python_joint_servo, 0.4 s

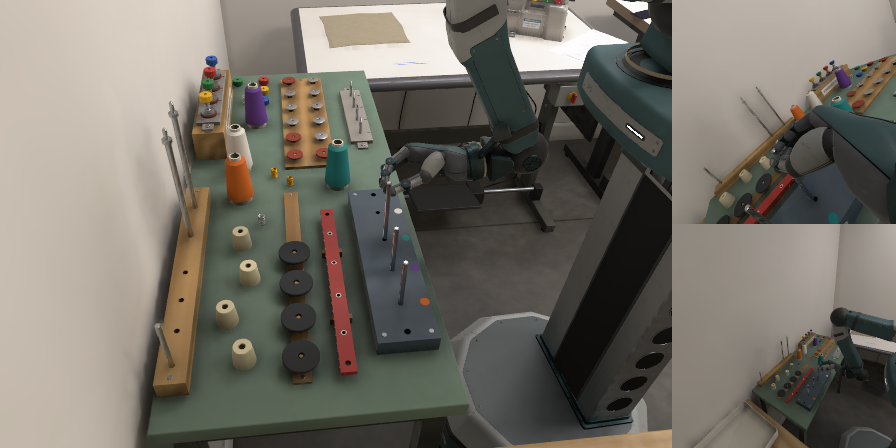R joints 3 70 140 -110 82, 479 14 977, 80 56 -22, 57 -82 0, 3, tips 16 38 124, 21 56 123, 5 54 121. Torso joints 772. Base. Camera 669 683 1513, -11 -74 -67, -99 14 0
arm.servo_j([0.051, 1.228, 2.440, -1.920, 1.431])
arm.gripper.move(0.003)
arm.move_thumb(0.016, 0.038, 0.124)
arm.move_index(0.021, 0.056, 0.123)
arm.move_middle(0.005, 0.054, 0.121)
torso.move(0.772)
base.move(0.000, 0.000, 0.000)

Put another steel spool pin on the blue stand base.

arm.servo_j([0.059, 1.253, 2.422, -1.927, 1.431])
arm.gripper.move(0.000)
arm.move_thumb(0.016, 0.045, 0.122)
arm.move_index(0.021, 0.052, 0.122)
arm.move_middle(0.005, 0.051, 0.119)
